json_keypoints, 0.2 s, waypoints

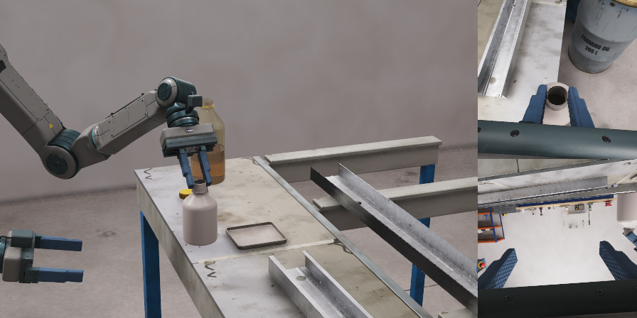R 667 -96 1118, 78 60 -17, -61 79 0, 110. L 730 246 1159, 52 -47 -71, -67 -74 0, 27. Camera 1484 -1106 1771, -41 84 -34, 90 44 0
{"right": {"points": [573.5, -167.9, 1139.1, 706.9, -147.4, 1118.6, 627.6, -44.4, 1118.2]}, "left": {"points": [667.2, 303.1, 1244.0, 713.8, 228.8, 1158.8, 745.5, 263.6, 1158.7]}}

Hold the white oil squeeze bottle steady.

{"right": {"points": [573.5, -167.9, 1138.4, 706.8, -147.2, 1118.0, 627.5, -44.3, 1117.5]}, "left": {"points": [677.0, 241.7, 1255.6, 726.5, 172.0, 1170.7, 741.3, 185.5, 1170.6]}}
